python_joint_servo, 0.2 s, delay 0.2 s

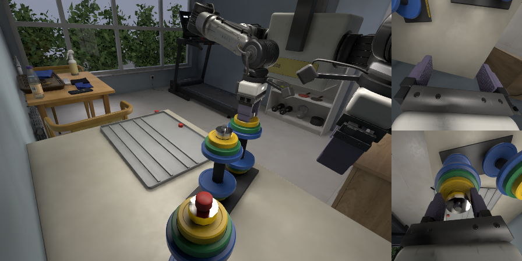R joints 101 4 -105 89 102 -76 159, 480 83 242, 0 0 -100, 97 24 0, 54. L joints 101 50 -98 78 105 -86 -54, 607 348 308, 2 -17 -99, -99 -14 0, 94. Torso joints 381. Base. Camera 978 396 479, -59 -65 -48, -76 65 6
right.servo_j([1.770, 0.064, -1.831, 1.559, 1.778, -1.332, 2.775])
right.gripper.move(0.054)
left.servo_j([1.765, 0.872, -1.718, 1.362, 1.835, -1.501, -0.947])
left.gripper.move(0.094)
torso.move(0.381)
base.move(0.000, 0.000, 0.000)

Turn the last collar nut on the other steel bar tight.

right.servo_j([1.757, 0.068, -1.812, 1.560, 1.763, -1.349, 2.393])
